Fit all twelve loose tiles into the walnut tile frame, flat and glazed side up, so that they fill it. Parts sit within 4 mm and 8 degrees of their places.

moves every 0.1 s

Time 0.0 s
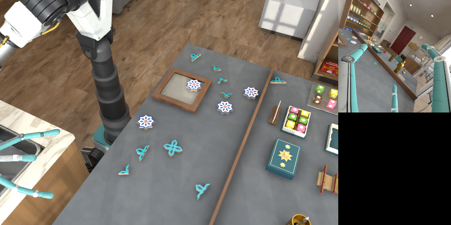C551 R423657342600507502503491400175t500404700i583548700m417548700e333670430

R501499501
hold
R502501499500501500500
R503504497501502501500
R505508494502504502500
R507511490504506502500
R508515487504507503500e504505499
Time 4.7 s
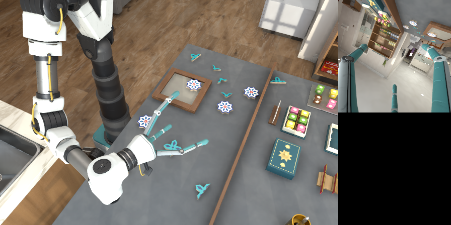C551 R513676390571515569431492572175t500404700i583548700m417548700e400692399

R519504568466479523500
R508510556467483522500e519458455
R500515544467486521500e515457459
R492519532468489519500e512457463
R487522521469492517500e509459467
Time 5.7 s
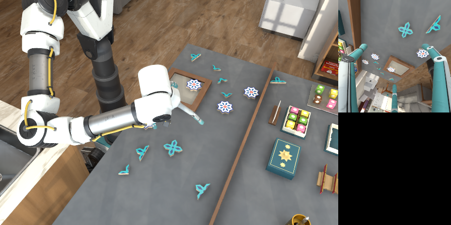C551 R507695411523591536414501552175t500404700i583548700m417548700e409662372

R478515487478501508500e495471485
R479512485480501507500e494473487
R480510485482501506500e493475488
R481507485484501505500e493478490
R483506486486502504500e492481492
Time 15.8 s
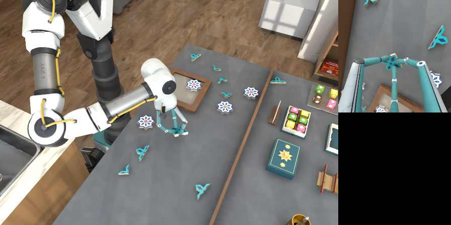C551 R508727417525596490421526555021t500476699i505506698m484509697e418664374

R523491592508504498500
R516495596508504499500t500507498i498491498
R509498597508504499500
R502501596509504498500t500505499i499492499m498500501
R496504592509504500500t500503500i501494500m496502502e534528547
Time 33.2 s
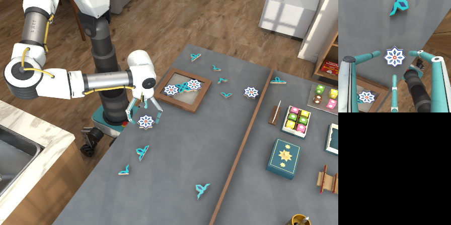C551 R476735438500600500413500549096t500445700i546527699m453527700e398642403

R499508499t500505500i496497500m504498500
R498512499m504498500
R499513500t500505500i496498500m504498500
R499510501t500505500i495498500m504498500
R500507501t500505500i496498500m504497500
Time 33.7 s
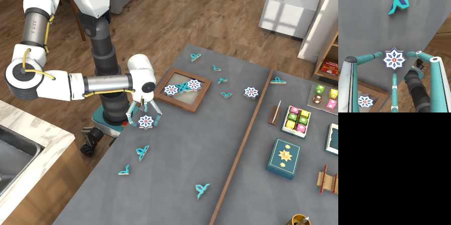C551 R476739438500600500413500549082t500453700i541524699m458524700e398643403

Rt500505500i496497500m504497500
Rt500505500i496497500m504497500
Rt500505500i496498500m505498500
Rt500505500i496498500m505498500
Rt500505500i496498500m505498500
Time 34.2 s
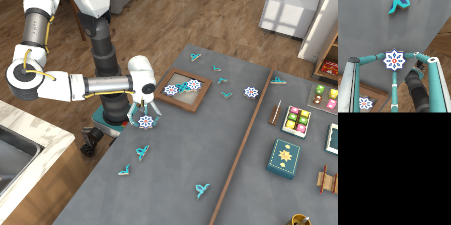C551 R476740437500600500413500549067t500461700i535520700m465521700e398644403

Rt500506500i496498500m504497500
Rt500501500i499500500m500499500
Rt500504499i494496499m506496499
Rt500507498i490494498m510494498
R499497501t500508498i491494498
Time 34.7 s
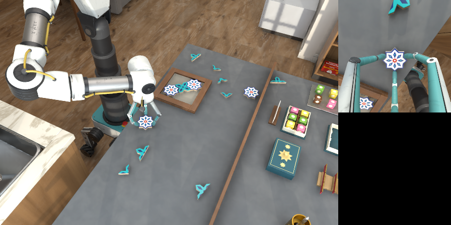C551 R476740437500600500413500549063t500463699i532519699m467520700e398644403

R499493502
R500488502
R500483503499500499500
R503475507496499495500
R507468515494498491500
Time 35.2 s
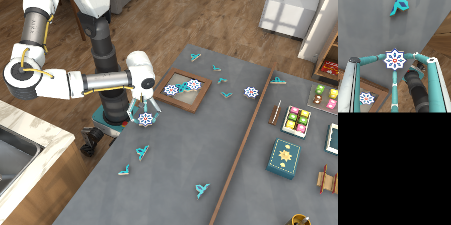C551 R477735438503600498412503548062t500464699i532519699m467520700e397642403

R515467529495496492500
R524471543498495496500
R533478559501493499500e552514507
R540483570501491499500
R542489577500490496500
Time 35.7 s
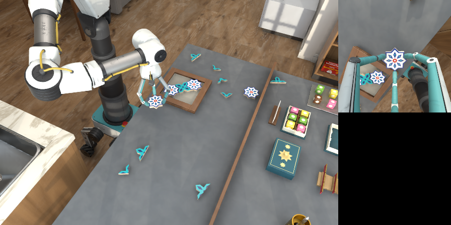C551 R489725457509600497409509540062t500464699i532519699m467520700e411645404

R542493580499489492500
R542498580499489488500
R542501578500489487500
R540505573502490495500
R538508564502492506500
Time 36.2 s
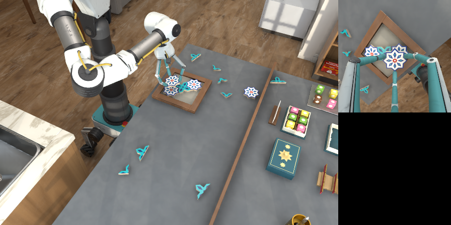C551 R507725487520598498406519527062t500464699i532519699m467520700e437656416

R532512549501494515500
R524514535501496519500
R514514521500497515500
R505512511
R501508504
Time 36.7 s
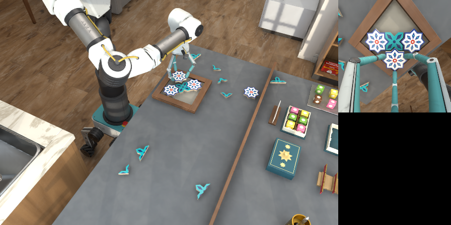C551 R514731498500600500402501522062t500464699i532519699m467520700e455659430

R499505501
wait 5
R500499502
hold
hold
R500500503
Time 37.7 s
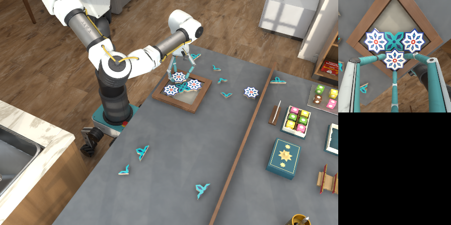C551 R514732498500600500402500522062t500464699i532519699m467520700e456660431

R500500504
R500501504
R500502503
R500504502500500501500
R500506502
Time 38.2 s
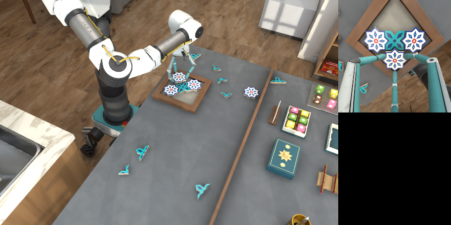C551 R514733499500600500402500522062t500464699i532519699m467520700e456661432

R500507502
R500507501
hold
hold
hold
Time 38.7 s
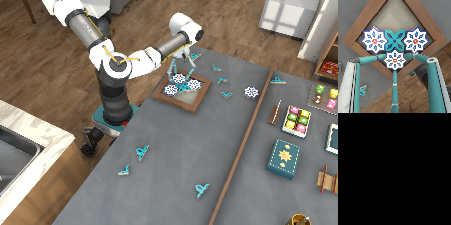C551 R514736499499600500402499522062t500464699i532519699m467520700e456662432

hold
Rt500504500i493496499m507496499
R499497502t500501500i498499500m502499500
R499492502t500499500i501500500m499500500
R499486502i501501500m499501500
R500477501t500499500i502501500m498501500
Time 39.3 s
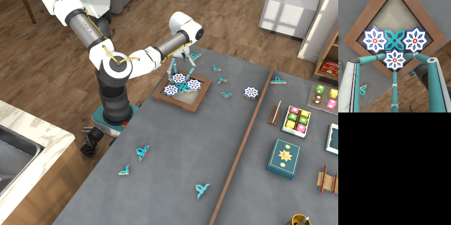C551 R514734499500600500402500522065t500462699i534520700m466520700e456661432

R500471501t500495500i504502500m496502500
R500470501m497501500
R499474501i502501500
R499482501
hold
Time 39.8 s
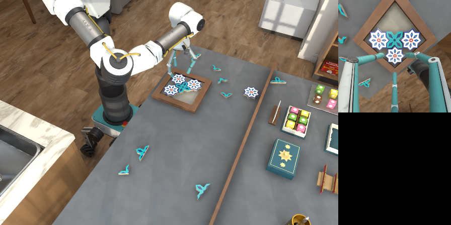C551 R514724499500600500402500522073t500458699i537521700m463522700e458657431

hold
hold
hold
B500501500
B500504500
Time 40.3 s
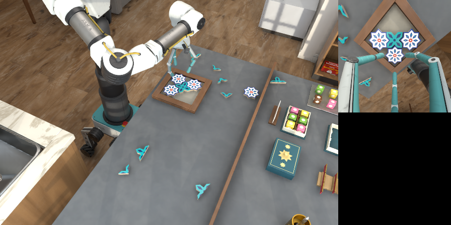C551 R514724499500600500402500522073t500458699i537521700m463522700e458657431

B500510500
B500518501
B500525501
B500532501
B500538501
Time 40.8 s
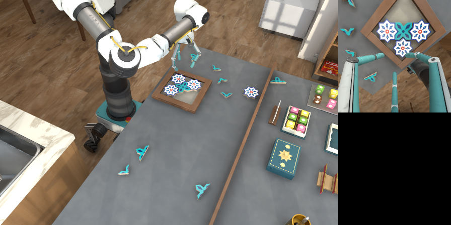C551 R520724510500600500402500521073t500458699i537521700m463522700e464657441

B500544501
B501549501
B501553502
B500558502
B500562502
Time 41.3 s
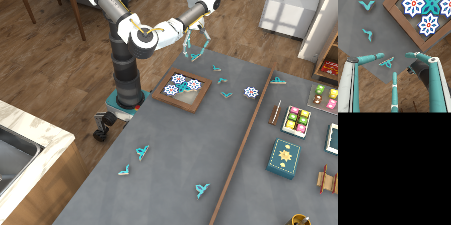C551 R534724536499600500402499521073t500458699i537521700m463522700e478657465

B500566502
B500569502
B500571502
B501572502
B501572502
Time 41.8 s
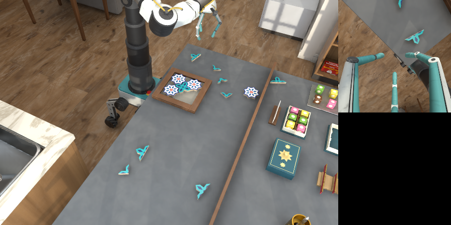C551 R552724571499600500402500520073t500458699i537521700m463522700e496657498

B500572502
B500571502
B500569502
B500567502
B500564502
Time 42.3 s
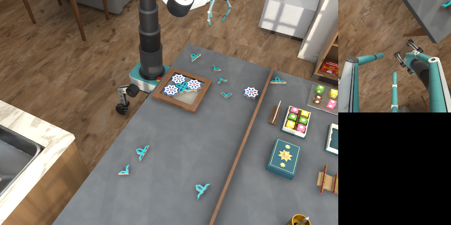C551 R570724605499600500402499519073t500458699i537521700m463522700e514657532

B500561502
B500556502
B501551502
B501546502
B500541501
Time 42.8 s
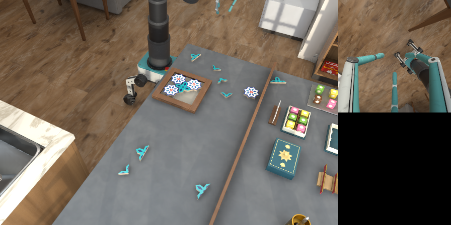C551 R584724631499600500402499519073t500458699i537521700m463522700e528657558

B500534501
B500527501
B500521501
B500514500
B500506500
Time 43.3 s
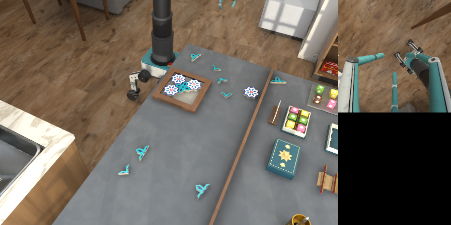C551 R589724643499600500402499519073t500458699i537521700m463522700e535657571

B505500500
B515496500
B529493500
B541491501
B551490501
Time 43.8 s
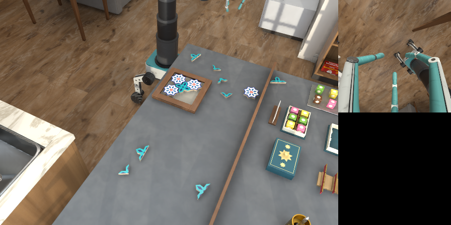C551 R600724633500600500402500518073t500458699i537521700m463522700e544657564

B557488501
B559487501
B558487501
R499499502 B553488500
B545490500
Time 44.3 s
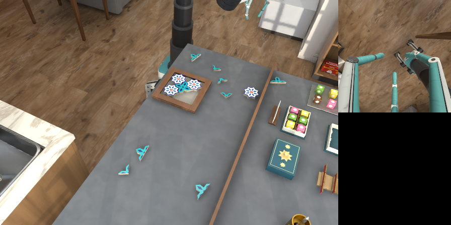C551 R624724613499600500402499518073t500458699i537521700m463522700e569657545

B534493501
B522495501
hold
hold
hold
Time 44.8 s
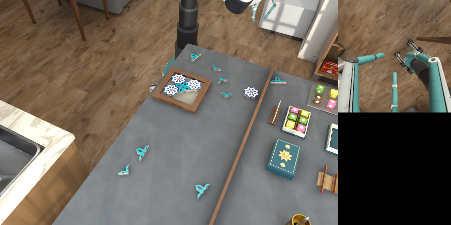C551 R630723609500600500402500518073t500458699i537521700m463522700e578657539

hold
hold
hold
hold
hold
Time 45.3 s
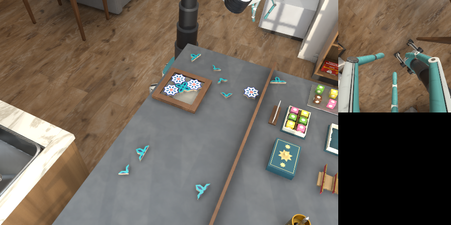C551 R630724609500600500402500518073t500458699i537521700m463522700e577657538

hold
R500496501
R499493501
R499488501
R499485501
R498484498500500497500
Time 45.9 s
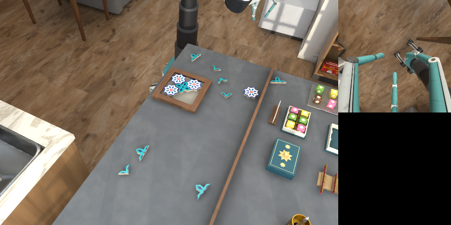C551 R630721609500600500402500518073t500458699i537521700m463522700e578656538

R496485493500500494500
R493487484499500489500
R491489475499500485500
R491490463497500482500
R491492452496500482500
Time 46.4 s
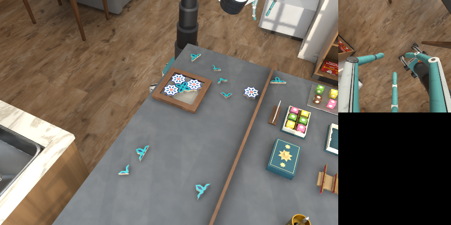C551 R629716601514599499403514518073t500458699i537521700m463522700e569653529

R491493439494501486500
R489493428492501492500
R485494419491501497500
R479495414490501498500
R472496413490502499500
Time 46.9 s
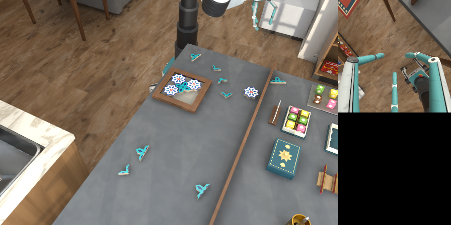C551 R625714572526596489405528517073t500458699i537521700m463522700e546645514

R467497414490502499500
R467498415489502497500e426470479
R469499415487502495500
R472500414484502492500
R474501414482502491500
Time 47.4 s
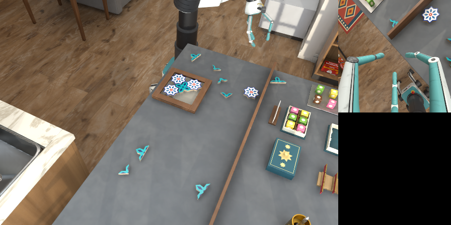C551 R612713536531591473407535514073t500458699i537521700m463522700e518635506

R475502413484501494500
R477503412487501499500
R479503413493501504500
R481504416499501508500
R483504423506501511500
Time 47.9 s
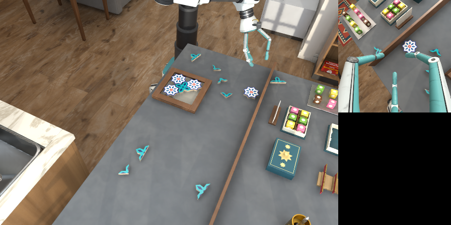C551 R603715501531586460408537510073t500458699i537521700m463522700e499627507

R485505431511501512500
R489506442514501513500
R492507454515500512500e513502498
R495510468513500509500e516505498
R497511479510500506500e516504498
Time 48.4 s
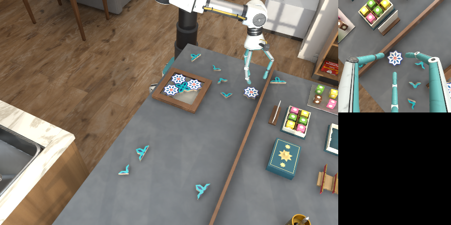C551 R597719478515596476403519516073t500458699i537521700m463522700e500626507

R498509489506500504500e511505499
hold
hold
R499500502
R499499502
hold
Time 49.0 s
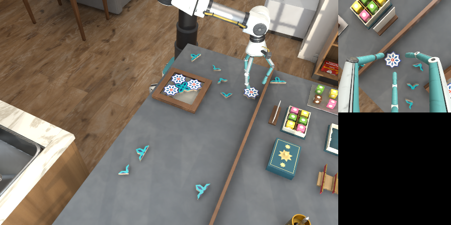C551 R596722476512597481403515517073t500458699i537521700m463522700e503627506

Rt500497500i502501500m498501500
R500498502500503500500t500491500i507504500m493504500
R500498502501506499500t500489500i510506500m490505500
R501497502503513499500
R501497502505521498500i504502500
R501497502507529498500m499501500
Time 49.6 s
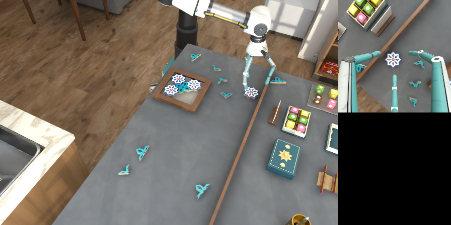C551 R596722476511598482405515528095t500446699i547527700m453527700e504628506

R501497502509536497500
R501498503509541498500
R502498503509543498500
R502499504509544499500
R502501503509545500500
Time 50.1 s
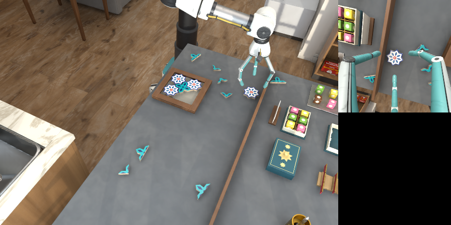C551 R597722477506599490434512575096t500446699i547527700m453527700e508629506

R502504503508545501500
R502507504507543501500
R502511503506539502500
R501515503505534502500
R500520503504525502500
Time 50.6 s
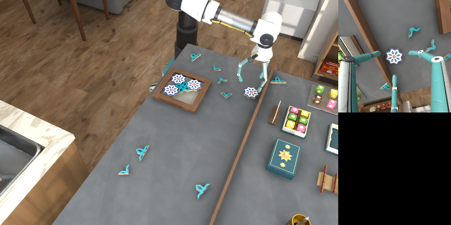C551 R597725478501600498485502599096t500446699i547527700m453527700e513633506

R500524502502517501500
R500522502501510500500
R499517501500505500500
R500511502
R500506502
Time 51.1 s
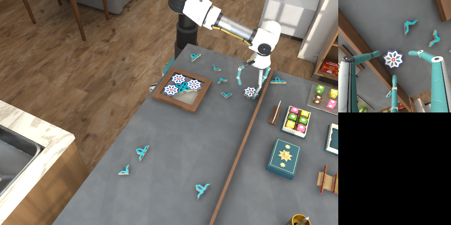C551 R597734478500600500501500600096t500446699i547527700m453527700e516636507

hold
hold
R499499501
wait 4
R499498501
hold
hold
R499503501t500505500i496498500m504498500
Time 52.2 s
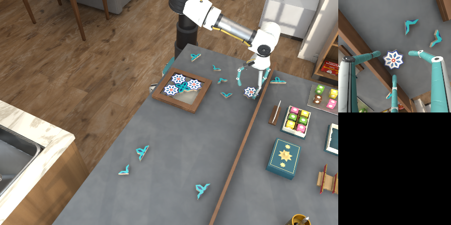C551 R597734478500600500501500600096t500446699i547527700m453527700e516637507

R499508501
R499512501t500505500i496498500m504498500
R499512502t500505500i496497500m504497500e505503501
R499510502t500505500i496497500m504497500
R499506502t500505500i496497500m504497500
